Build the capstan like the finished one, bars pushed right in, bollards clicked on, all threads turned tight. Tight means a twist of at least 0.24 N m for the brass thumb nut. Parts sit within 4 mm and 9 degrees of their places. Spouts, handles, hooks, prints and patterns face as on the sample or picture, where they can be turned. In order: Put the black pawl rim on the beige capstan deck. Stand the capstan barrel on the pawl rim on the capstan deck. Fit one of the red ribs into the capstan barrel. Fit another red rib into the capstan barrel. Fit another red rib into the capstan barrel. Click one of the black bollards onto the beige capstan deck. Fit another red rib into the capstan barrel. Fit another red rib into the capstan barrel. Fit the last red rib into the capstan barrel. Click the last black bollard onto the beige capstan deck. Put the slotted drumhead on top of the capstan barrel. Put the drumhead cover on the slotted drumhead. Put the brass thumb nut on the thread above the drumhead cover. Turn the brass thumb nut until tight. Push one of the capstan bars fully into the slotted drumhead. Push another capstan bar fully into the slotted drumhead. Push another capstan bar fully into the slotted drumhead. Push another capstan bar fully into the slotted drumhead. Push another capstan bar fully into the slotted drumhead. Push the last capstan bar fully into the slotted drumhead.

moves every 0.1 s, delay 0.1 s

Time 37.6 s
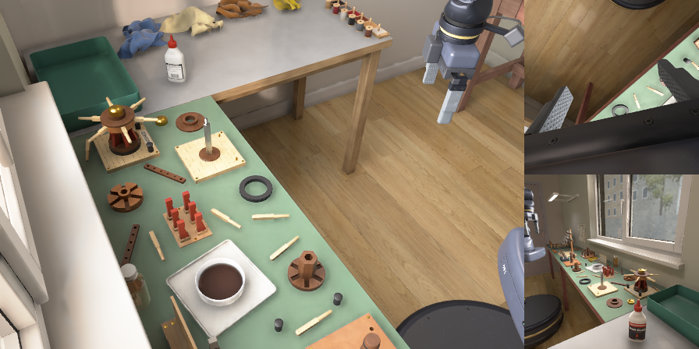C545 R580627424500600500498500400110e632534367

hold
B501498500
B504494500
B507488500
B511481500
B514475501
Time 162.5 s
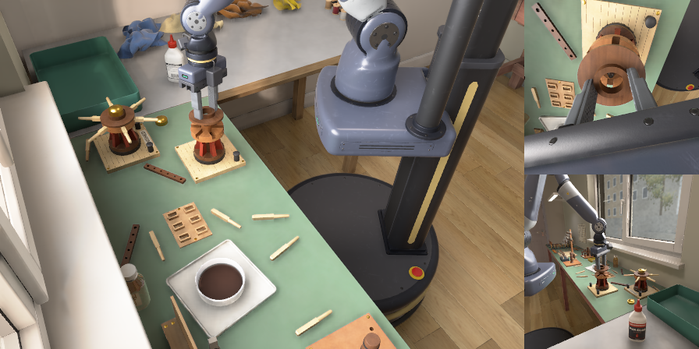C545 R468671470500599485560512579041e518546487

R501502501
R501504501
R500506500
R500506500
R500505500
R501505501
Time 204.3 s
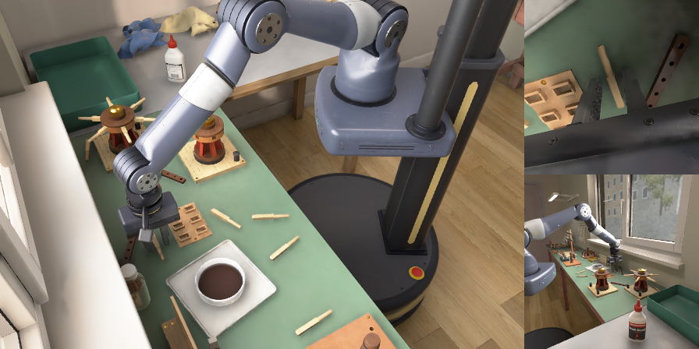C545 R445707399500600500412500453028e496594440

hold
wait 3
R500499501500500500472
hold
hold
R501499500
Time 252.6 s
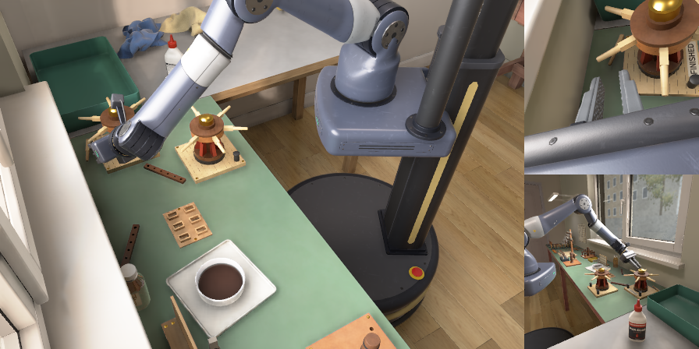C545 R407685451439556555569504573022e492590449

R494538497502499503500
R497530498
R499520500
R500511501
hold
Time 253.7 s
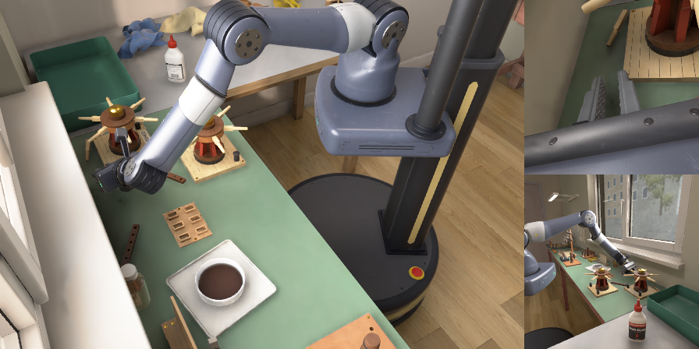C545 R405699450437553557569504573018e489604446

R501497507507507507500
R501498508508508508500
R500498509508508508500
R499498508507507507500
R497499506505504504500
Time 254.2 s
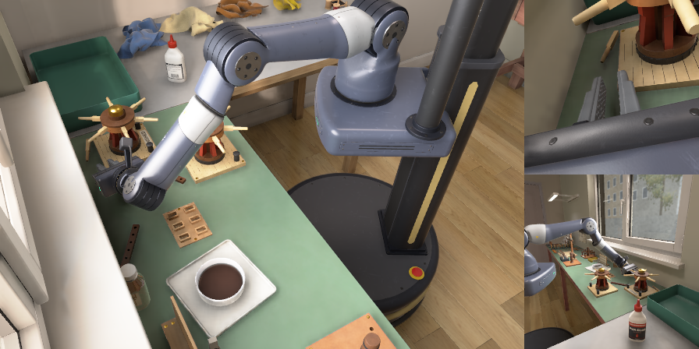C545 R404699454439536571577505564018e488614444

R494500505503502501500
R490501504501501499500
R489501504
R489501505499500498500
R488501505499500498500
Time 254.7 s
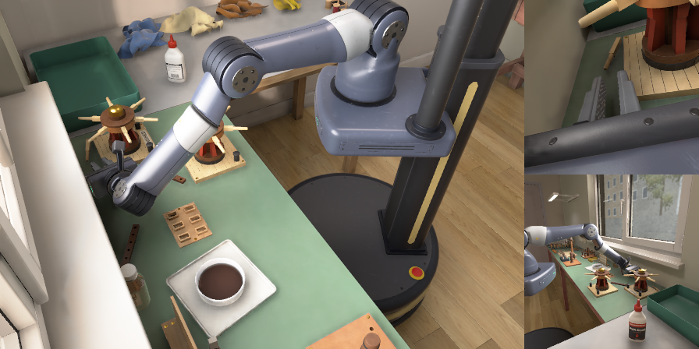C545 R400700456441533574579503562018e487622445

R488501504500500498500
R489502504500500498500
R489501504499500498500
R492501505
R495501505499500499500
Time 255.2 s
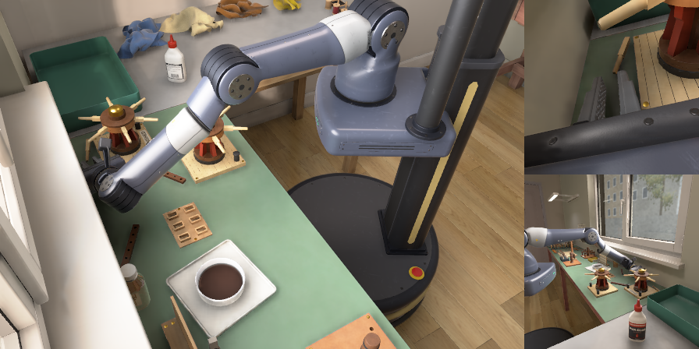C545 R393701457443536574579500561018e485628448

R497501506499500499500
R498502506499500499500
R498501506498500499500
R498501506
R498501507499500500500
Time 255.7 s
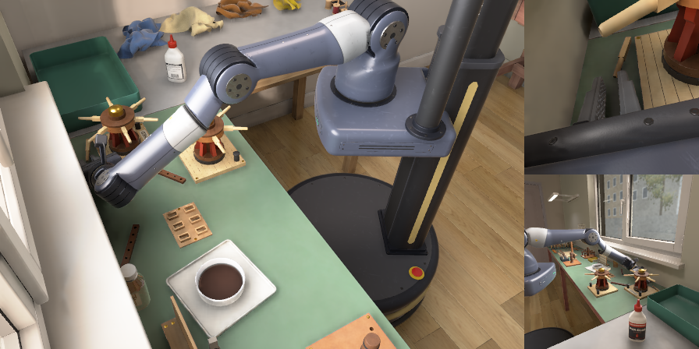C545 R391702460444539573579500561018e484629450

R499502506499501499500
R499501506498501499500
R498501506
R498501507499500500500
R498501507498500499500
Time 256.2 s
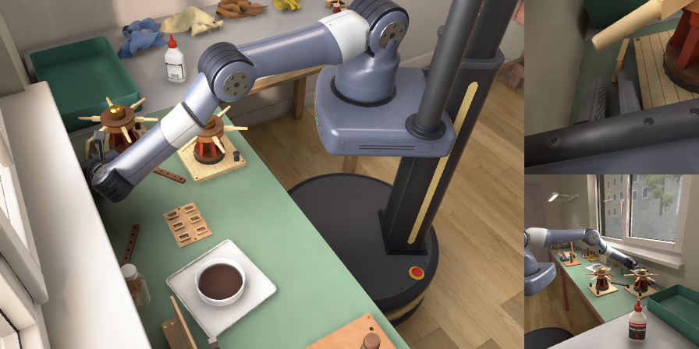C545 R390703463445541573580500560018e483629452

R498501506
R498501506499500499500
R499501505
R499500505499501500500
R499500504498501500500
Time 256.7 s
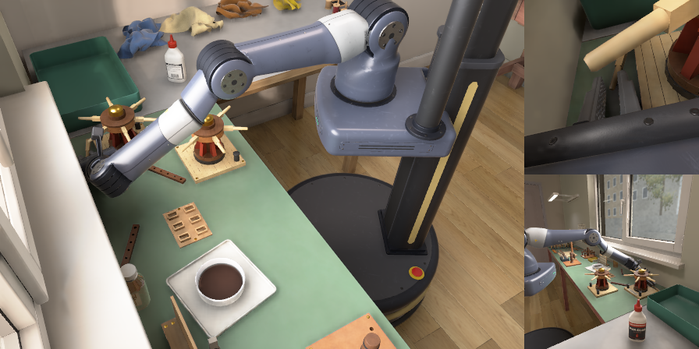C545 R388704466446544572580500560018e482630454

R499501504
hold
hold
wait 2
R501499501500500500482
hold
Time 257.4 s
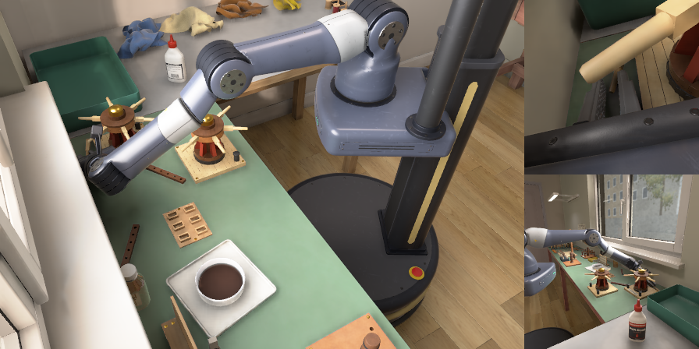C545 R388705467446545572580501560018e482630455

hold
hold
R501498500
R504497497
R508496493
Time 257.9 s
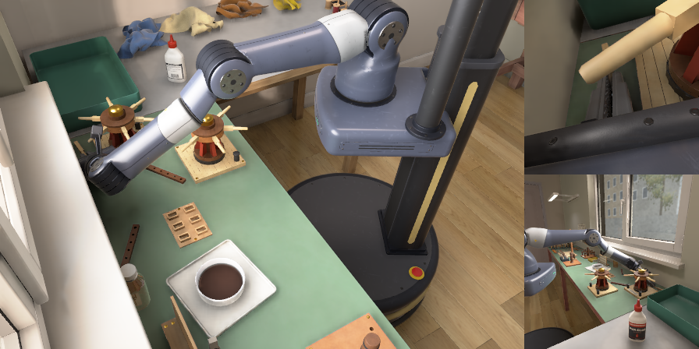C545 R388704467446545572580501559006e482629455

R511495490
R512493487
R513493486
R514494486
R514494486
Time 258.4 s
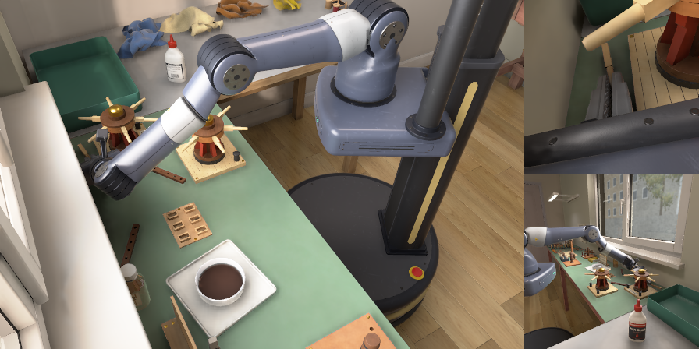C545 R394702460446545572580501560006e484623450

R514494487
R514493487
R515493486500501500500
R519492482
R525492477500502500500
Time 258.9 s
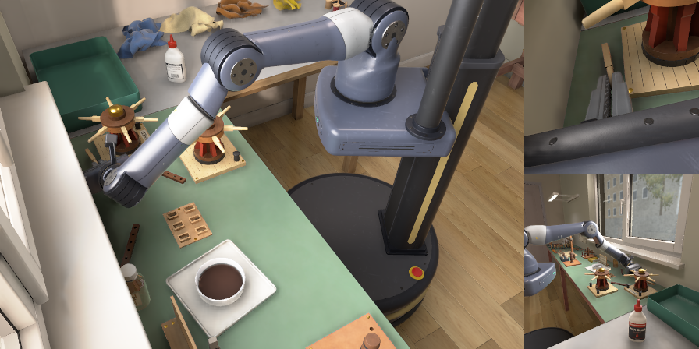C545 R402699453447545572581501559006e488617444

R530493474500503500500
R532495473500503500500
R535502474500504500500
R534508477500506500500
R529512481500506500500
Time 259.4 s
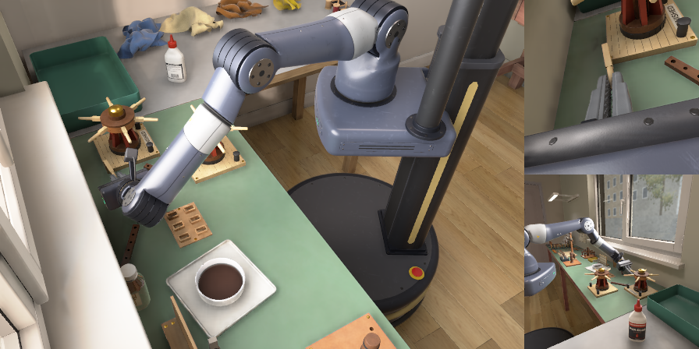C545 R419698439451544575584501554006e495615434

R524512485500505500500
R517510490
R511508494500502500500
R507506497
R505503497499501500500
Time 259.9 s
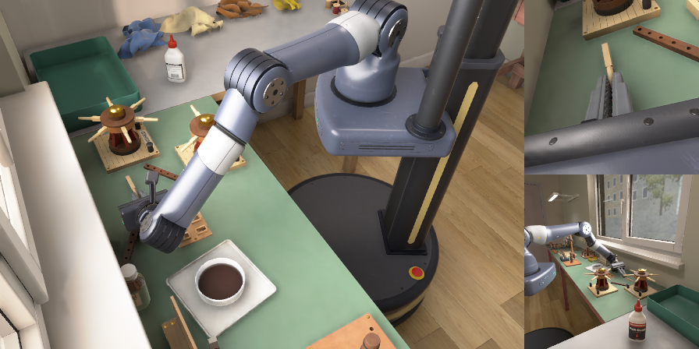C545 R429704432456544578588501548006e499621430

hold
R502500500
hold
hold
R500499501500500500522
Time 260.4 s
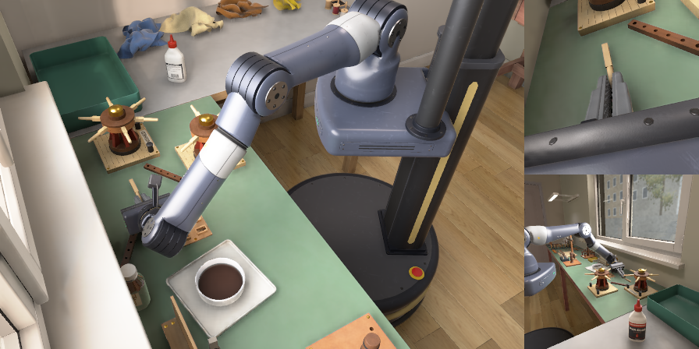C545 R430705431457545578588501548006e499621430

hold
hold
hold
hold
hold
R501498501
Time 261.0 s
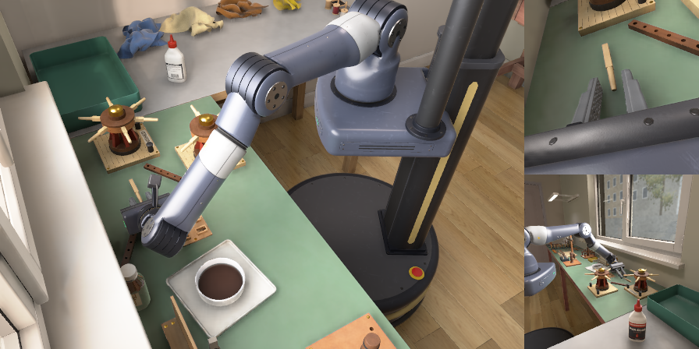C545 R429705432457545578588501548028e499621430

R501493501
R501488500
R501487500496500498500
R500488501491500495500
R499491503486500493500
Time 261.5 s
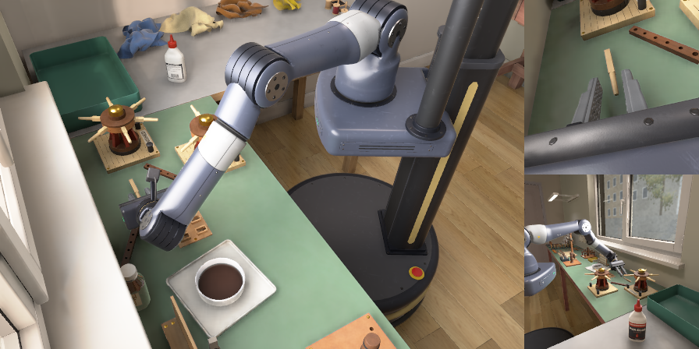C545 R430700432459551575588501548028e499613431

R499494504483499491500
R498495505483499491500
R498496505483500491500
R498496506483500491500
R498496506482500491500
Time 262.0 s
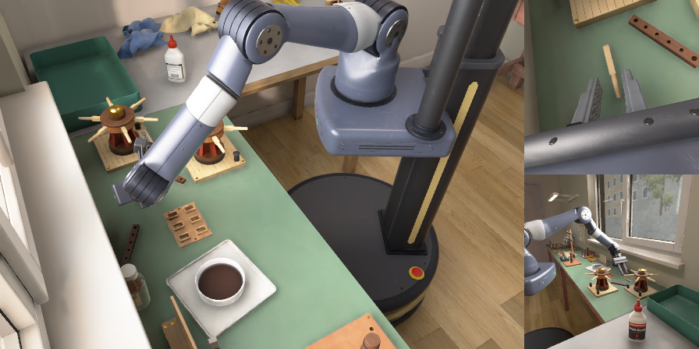C545 R428698434469578555587500548028e496595441

R498497506483499491500
R498498506483499491500
R498498506483500491500
R498498506483500490500
R498499506483499490500
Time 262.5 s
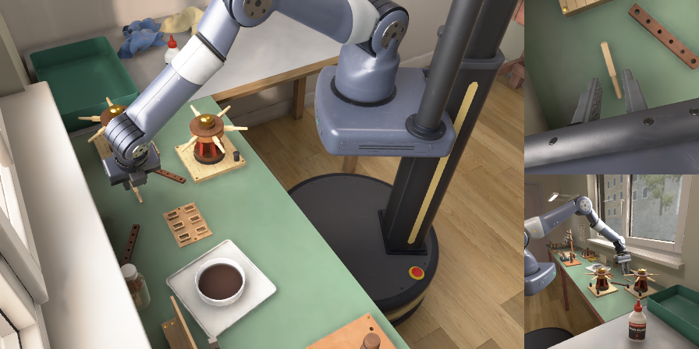C545 R427697436483594530587500549028e493587450

R498500506483499491500
R498501506484500492500
R499502504487500493500
R500503502491500495500
R501502501494500497500
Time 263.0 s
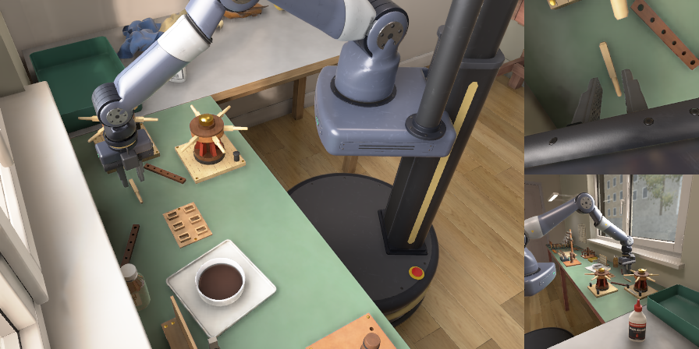C545 R425698439499600502587500549028e487586463

hold
hold
hold
R501504501
R501510501
R501514501
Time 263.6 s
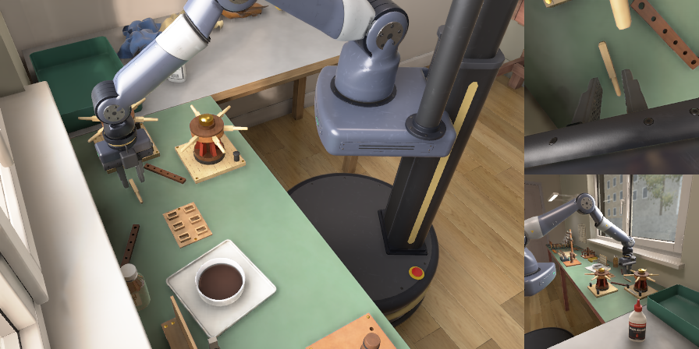C545 R426699439500600500587500549028e486587463

R501515501
R500513500
R500508500
R501504501
R501500501
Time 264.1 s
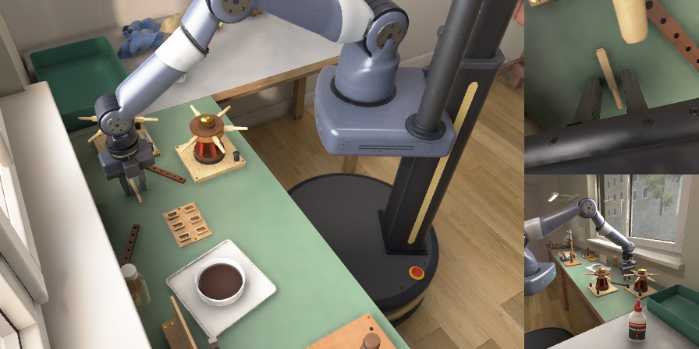C545 R425706439500600500587500549028e485592462

hold
hold
R501499501500500500472
hold
hold
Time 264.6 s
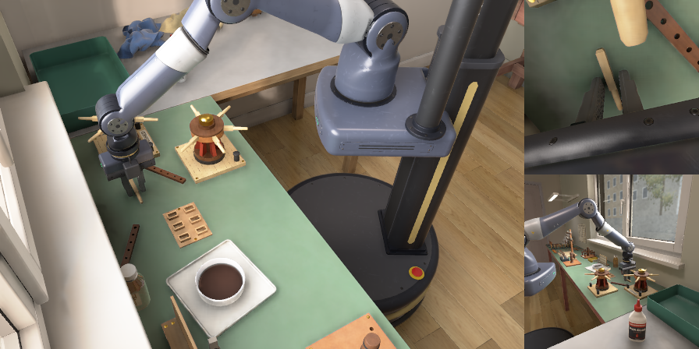C545 R426707439500600500587500549013e485592463

hold
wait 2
R501498500
R501493500
R501486501
R501474501
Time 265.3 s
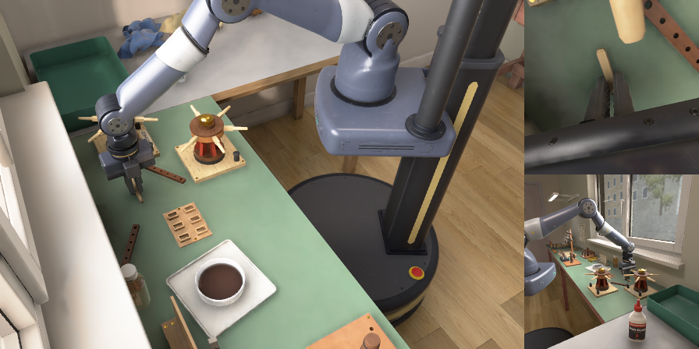C545 R426705439500600500587500549008e485590463

R501463502
R501453503
R502449505500501500500
R503454505500506500500
R502464505500512500500
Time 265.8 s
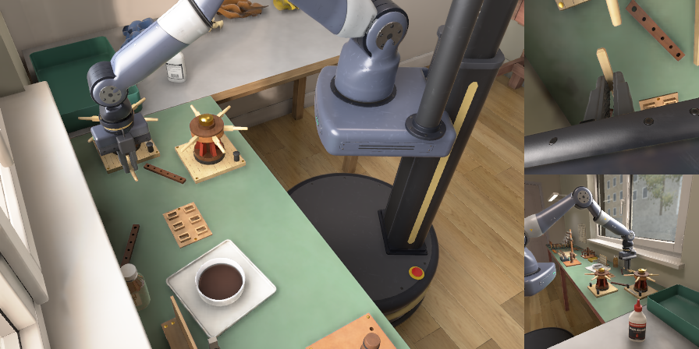C545 R426683440499600500588501548008e492575466

R502471504500516499500
R503474504500518500500
R503475505500519500500
R503476506500519500500
R502476506500519500500
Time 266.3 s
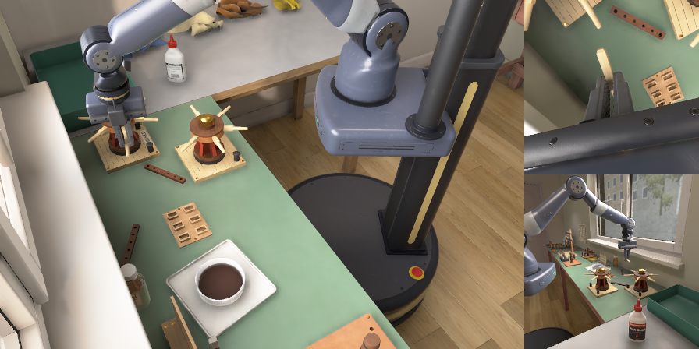C545 R427668442500600500598500518008e497568469

R503477506500519500500
R503477506500519500500
R504477507500519500500
R504476508500519500500
R504477509500519500500
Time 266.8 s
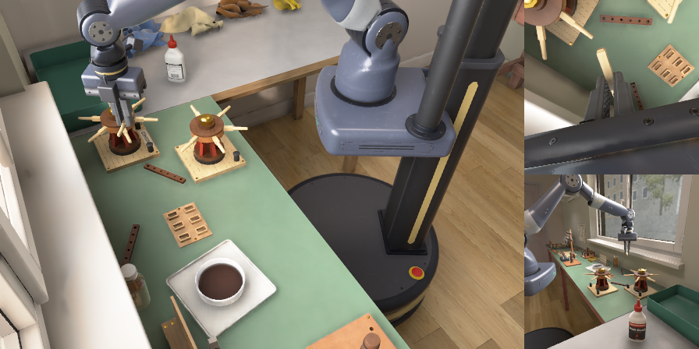C545 R428656445500600500598500482008e501562472

R504478509500519500500
R504478510500519500500
R505478511500519500500
R506479512500519500500
R507481514500519500500
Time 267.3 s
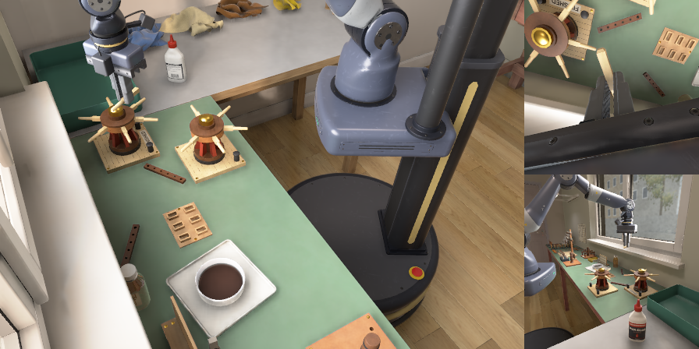C545 R430644450500600500586500448008e506556475

R508483516500519500500
R509487518500519500500
R510492519500519500500
R511501519500519500500
R511508517500518500500
